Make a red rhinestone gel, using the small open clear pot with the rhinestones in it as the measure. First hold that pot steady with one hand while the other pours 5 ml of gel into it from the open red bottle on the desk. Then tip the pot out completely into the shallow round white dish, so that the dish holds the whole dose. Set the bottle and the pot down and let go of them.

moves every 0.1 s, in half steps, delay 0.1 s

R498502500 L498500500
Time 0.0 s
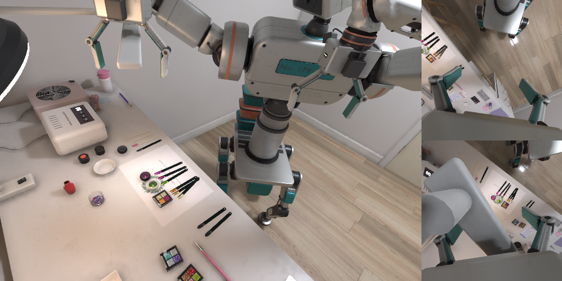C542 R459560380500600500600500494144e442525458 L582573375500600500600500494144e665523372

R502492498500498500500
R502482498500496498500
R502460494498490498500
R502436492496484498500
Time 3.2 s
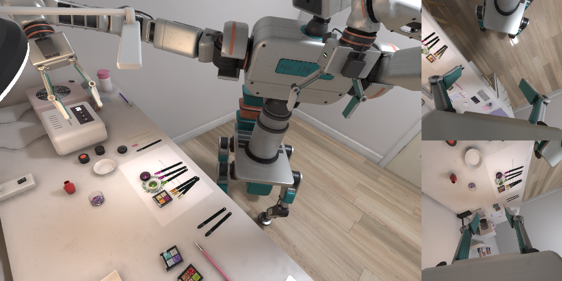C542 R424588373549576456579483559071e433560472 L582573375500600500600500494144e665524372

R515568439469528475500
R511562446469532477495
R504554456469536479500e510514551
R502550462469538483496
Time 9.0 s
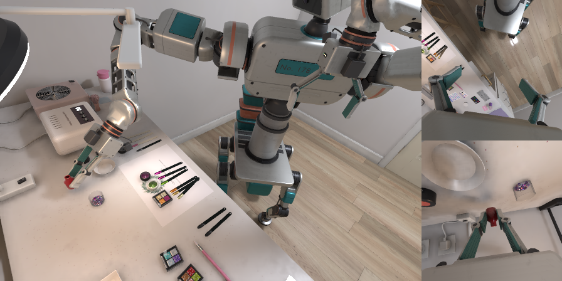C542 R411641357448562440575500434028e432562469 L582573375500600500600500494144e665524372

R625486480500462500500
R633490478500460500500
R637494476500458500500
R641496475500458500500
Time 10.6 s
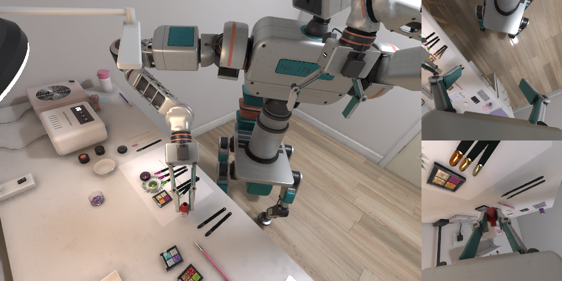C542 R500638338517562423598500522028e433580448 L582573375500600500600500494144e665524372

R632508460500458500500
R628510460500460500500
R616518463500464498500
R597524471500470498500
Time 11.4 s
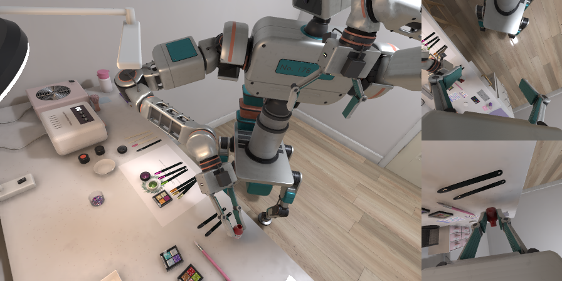C542 R535645327545562435582500557028e443594424 L582573375500600500600500494144e665524372

R502524500
R500514500500500500500
hold
hold
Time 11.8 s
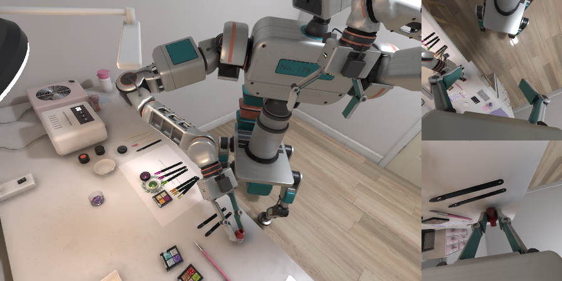C542 R537649326546561436581500558028e444596423 L582573375500600500600500494144e665524372

R498502500
hold
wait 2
R500500500500500500528 L498506496502496504487
L496516490504490510473
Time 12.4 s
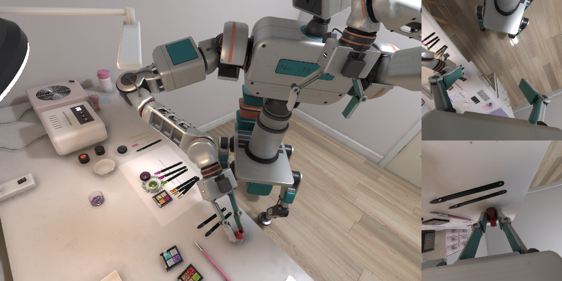C542 R537650326546562436581500558028e444596423 L582573375500600500600500494144e665524372

L493530480505480518500
R500498500 L489546469509470528461
R498490506 L486560459512460537500
R491480512500500500503 L482572451516454543485
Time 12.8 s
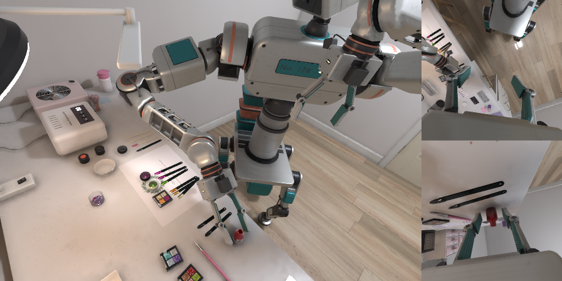C542 R537650326546562436581500558056e444596423 L581577372491600502600509503103e669530368

R481466519500502500500 L479578445520450545500
R469456527500504500505 L473582441524448543482
R445452529500514500500 L469584438526446541500
R420454530500524500500 L467588434530446539482
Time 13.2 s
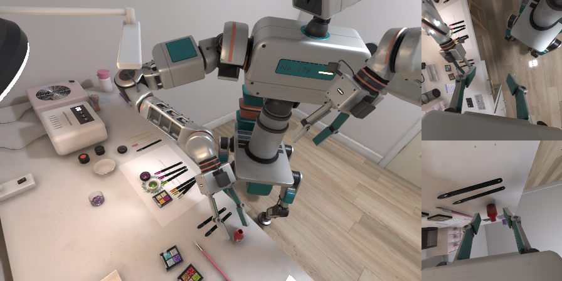C542 R534645329545562435582500557064e441593426 L577589364466594506590530532075e680552362

R391466525500538500500 L463590432534448540500e536658506
R369476522500548498500 L459594428536450538497
R353486519500556498500 L455596426540452536500
R345490521500560500503 L454596424543452532500
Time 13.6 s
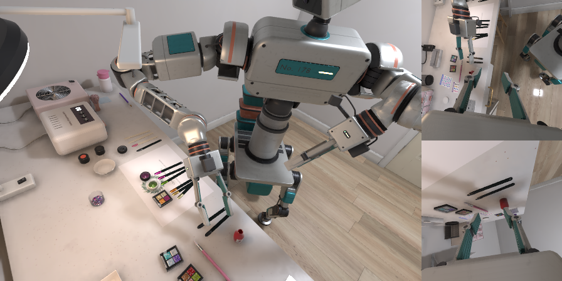C542 R518639333533562428591500542064e436586437 L571604353444582510568538562056e686577362

R345492525500560500503 L452598422545454530500
R344494531500562500503 L448598419547456528500
R344496535500562500500 L446598417547458528500
R346498541500564502500 L444596419547462526500
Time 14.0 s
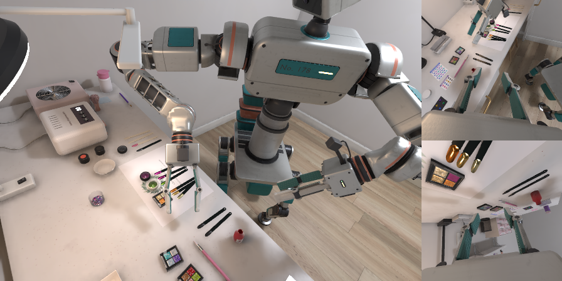C542 R493637337508562422600499509067e433579449 L564619340428568512542529586056e684598366

R348498545500562502500 L448588423545466522500
R348500549500564502500 L451578434539472518500
R349502555500562500500 L460558448529478513500
R353504559500562500500 L472540465520484509500
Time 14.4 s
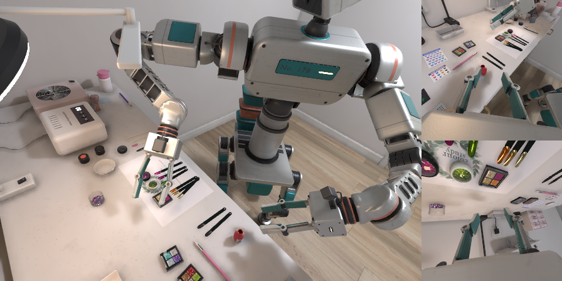C542 R468637344480562424597500474067e431572458 L555634327417555514522508597056e674611371

R365504560500558500500 L483520479
R381506555500552500500 L492508492504496502500
R412504542500540502500
R437504529502528502500 L500500498
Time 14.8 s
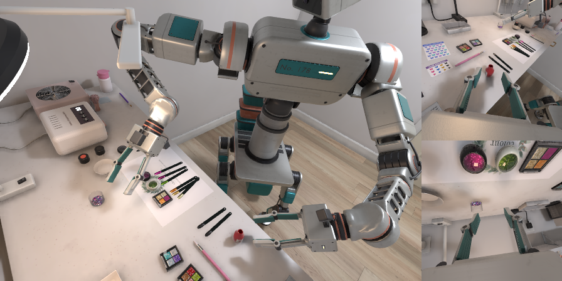C542 R445638354456562434583499444067e431566463 L551640323414550513515500599056e669614372

R467502516
hold
R496500502500502500500
hold
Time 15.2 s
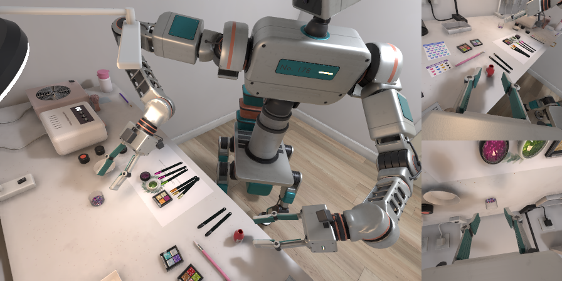C542 R437638358448562440576500435067e431565464 L551640323414550513515500599056e669614372

R500500500
hold
R498504498 L498502502
R496508494 L492508502
R491520488 L484518501
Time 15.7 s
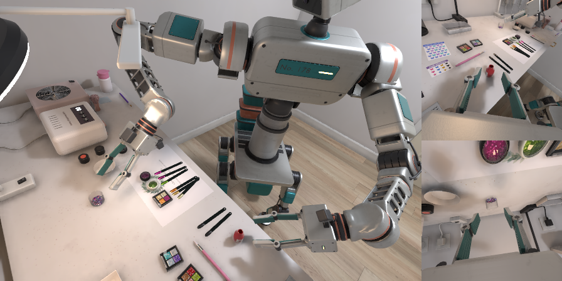C542 R437638358448561440575500434067e431565464 L551640323414550513515500599056e669614372

R483530479 L474528503
R477540473 L464536502
R473544471 L458538504500498500500
R477542471 L460536504
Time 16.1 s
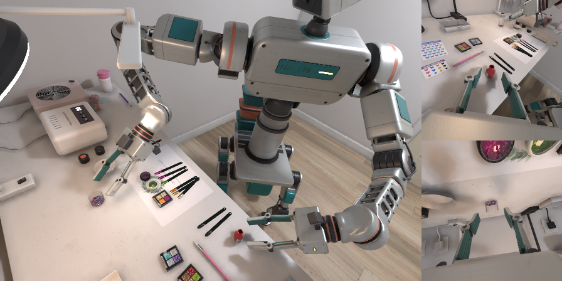C542 R434643354448562441575500434067e431568461 L547644323414550513515500599056e665615372

R479534475 L466530504
R485526481 L476522503
R489516487 L484514501500500500500
R494510494 L490508502
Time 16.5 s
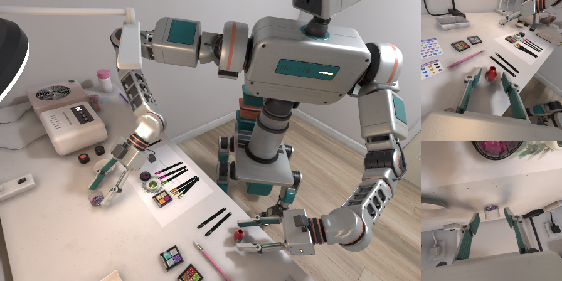C542 R431649350448562441575500434067e431572458 L542649323414550512514500599056e659616374

hold
hold
hold
R500500500500500500466 L500500500500500500466
hold
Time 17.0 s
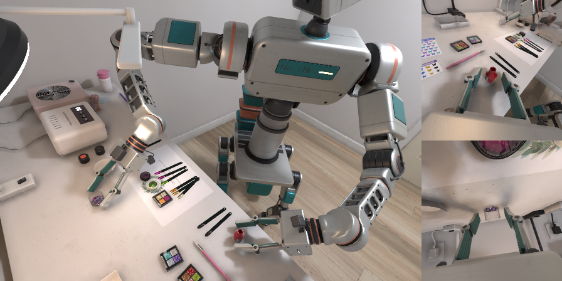C542 R430650350448561440576500434067e431573457 L541650324414550512514500599056e658616374

hold
hold
hold
hold
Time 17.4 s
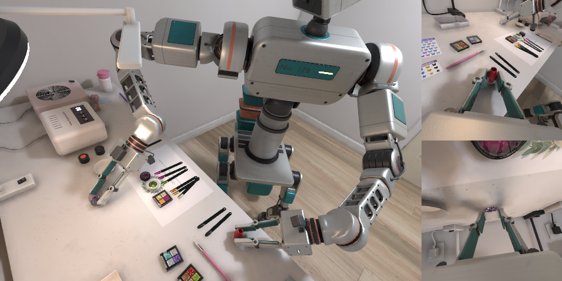C542 R430650350448561440576500434039e431573457 L541650324414550512514500599028e658616374

hold
L500500500500500500494
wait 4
R500494500 L502494500
R500484500 L502486500
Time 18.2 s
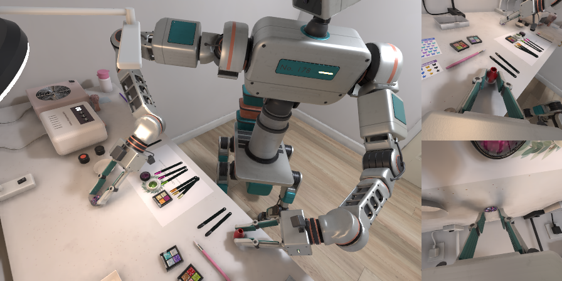C542 R430649350448561440576500434039e431573457 L541650324414550512514500599028e658616374

R506470498 L502474498
R518460497500496500500 L504462498e506492494
R543456490500488500500 L514452495
R569458485500480500500 L526444491500502500500
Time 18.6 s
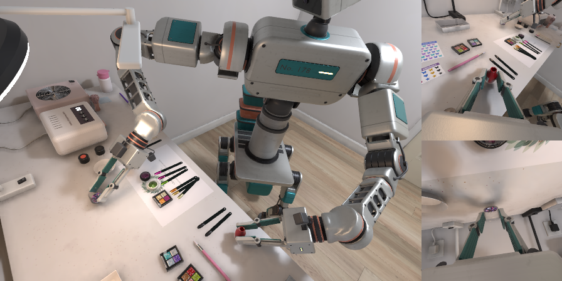C542 R432645349449562440576500435039e431572458 L541645324414550512514500599028e659615373

R599468481500472500500 L543442486500504500500
R623480478500466500500 L555442483500506500500
R637490474500462500500 L559450481496508498500
R647494473500460500500 L555456483492508494500
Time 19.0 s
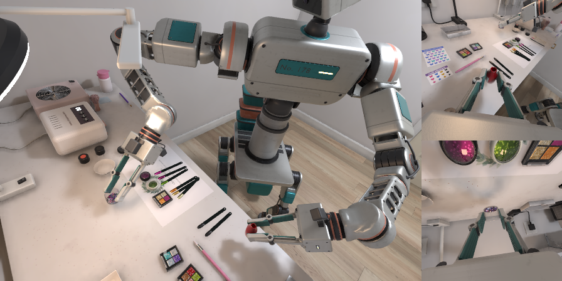C542 R448640346459562433585500448039e431572458 L548636321415550514516500599028e663612371

R649494473500458500500e504530460 L541468486485508485500
R653496473500456498500e506534456 L526478491477508479500
R653496473500456498500e510536448 L510486492471510473500
R655500473500456498500 L502492496467512470500
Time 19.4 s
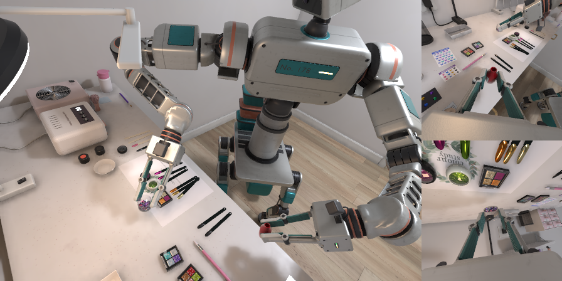C542 R472639342476562425595500469039e432578451 L554631319420558512521508597028e669605368

R653502473500456500500 L494494496463514470500
R655502475500456500500 L492496496463518470500
R653502475500456500500 L490496496463522472500
R649502477500458500500e527546429 L488496497465526474500
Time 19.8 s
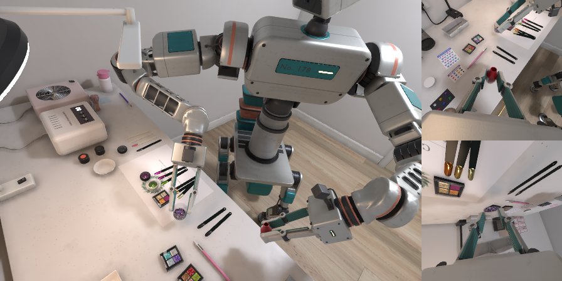C542 R498639337495562422600500494039e435586441 L554630318431573506532523592028e667596364

R639504476500460498500e531542429 L486496499465528478500
R633504478498462498500e533538431 L486498499465530480500
R627506480500464498500e537536434 L484498499467534482500
R621506482500466500500e537532436 L484498501467536484500
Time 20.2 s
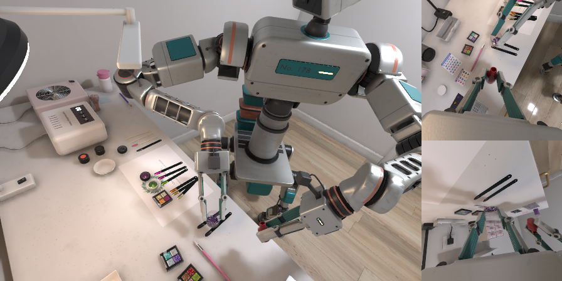C542 R521640334513562422599500516039e440594429 L552630318442581500549535580028e662588362

R609506485500468500500 L484496501467538486500
R595508488500472500500 L484500503468538491500
R571504489500480500500 L484500501468538493500
R550502492500486498500 L484500503470540495500
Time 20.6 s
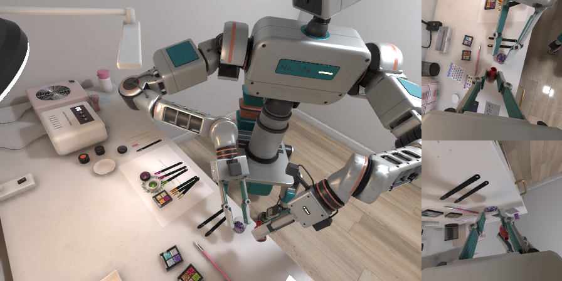C542 R539641331526562426594500533039e446599419 L549629318447585497567544560028e657582361

R528500495 L486500505470540495500
R512502499500496500500 L486498505470540497500
L486500505468540499500
L488502505468538500500
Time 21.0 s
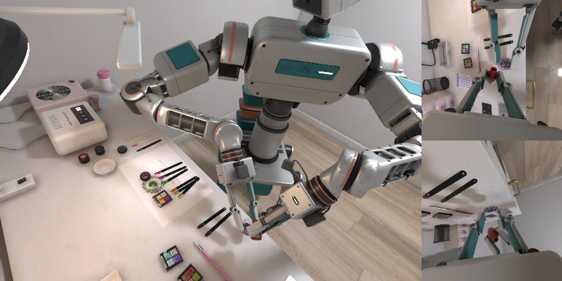C542 R543641330529562427593500537039e449600416 L546629319449586494579550534028e655580361

L490502508468538502500
L490502508468538504500
L492502510466538506500e524520501
L492502508466536508500
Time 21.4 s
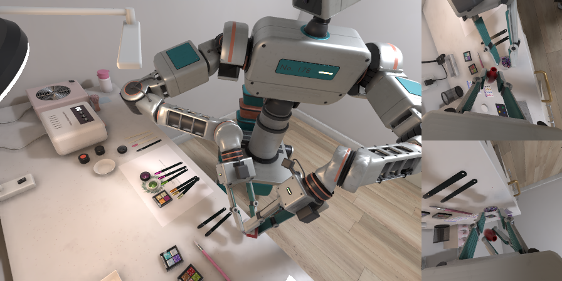C542 R543641330529562427593500537039e449600416 L545630320446583489583555506028e657580361

L494502510463532510500
L496502508463530512500
L496504510465526514500
L498502508467524512500
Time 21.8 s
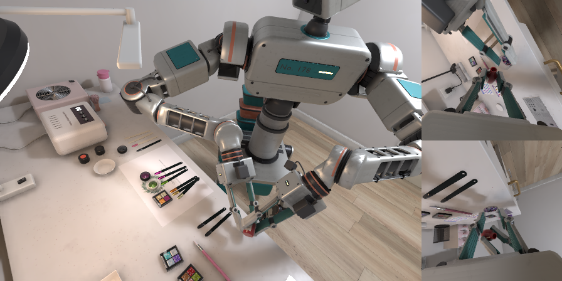C542 R543642330529562427593500537039e449600416 L543630322439577483579558479028e662584361

L498500508475518511500
L500500504484512507500
L500500502492506506500
hold
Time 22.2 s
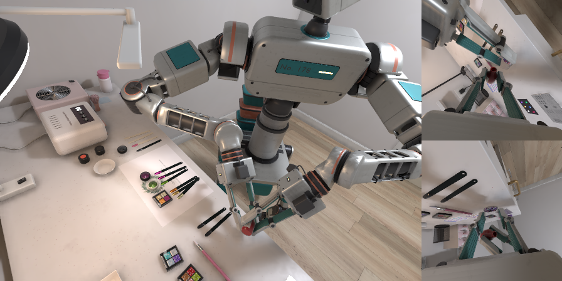C542 R543642330529562427593500537039e449600416 L543630323433571480573558464028e667588362

hold
hold
hold
hold
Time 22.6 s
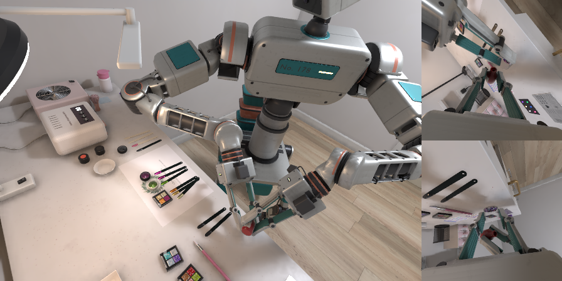C542 R543641330529562427593500537039e449600416 L543630323432570479572559463028e668589362

hold
hold
L500500502496500500500
L500500502494502502500
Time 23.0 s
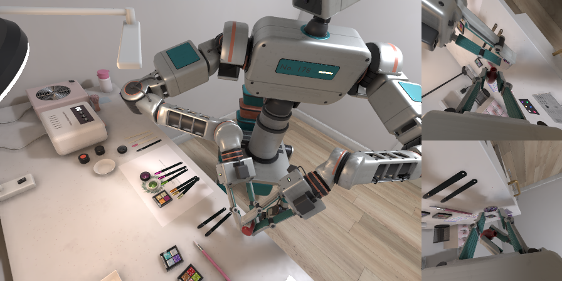C542 R543642330529562427593500537039e449600416 L543630323432570479572559463028e668589362

L500502502490502504500
L502502502488504507500
L502502504486504507500
L502502504484504509500
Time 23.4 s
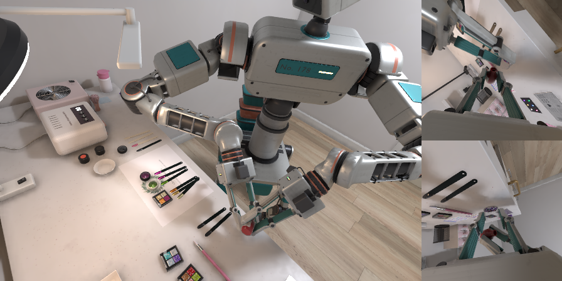C542 R543642330529562427593500537039e449600416 L543631323430567476570558458028e669590363

L500502504484504509500
L500502504484504509500
L500500504486504509500
L502500504486504507500
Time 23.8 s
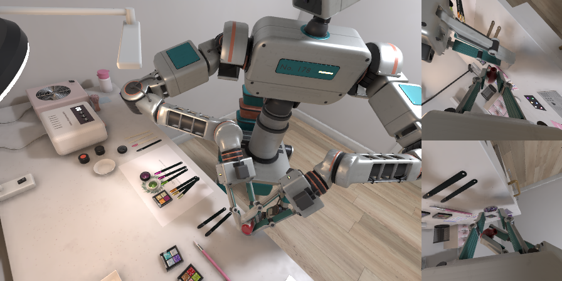C542 R543642330529562427593500537039e449600416 L543631324426561472566557451028e673594364

L502500504486506509500
L502500504484506509500
L502500504484506509500
L502498504484504509500
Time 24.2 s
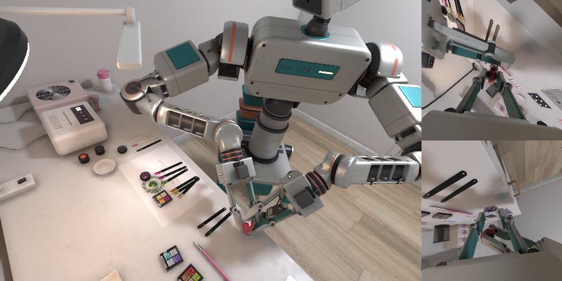C542 R543641330529562427593500537039e449600416 L544631324422555470562556445028e676598365

L502498502486504509500
L500498504486504509500
L500498502486504509500
L502500502486506509500
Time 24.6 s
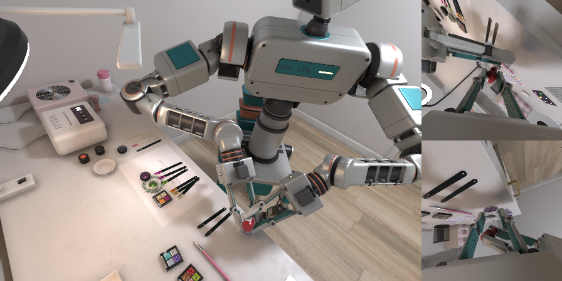C542 R543642330529562427593500537039e449600416 L544631325419548467557554438028e678602367

L502500502488504509500
L502500502490504508500
hold
hold
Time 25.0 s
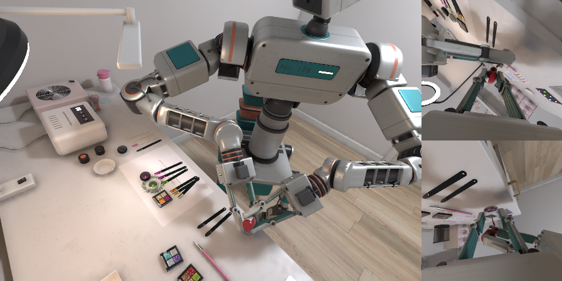C542 R543642330529562427593500537039e449600416 L544631325416542466553552433028e680605369

hold
hold
hold
hold
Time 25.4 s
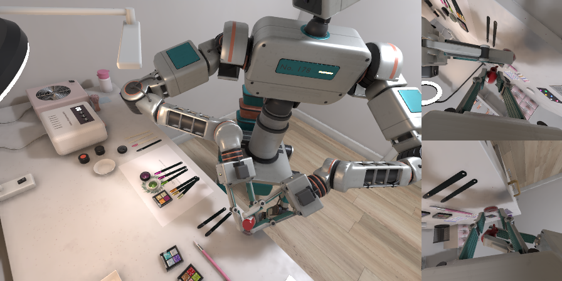C542 R543641330529562427593500537039e449600416 L544631325416541466553552433028e681606369

hold
hold
hold
hold
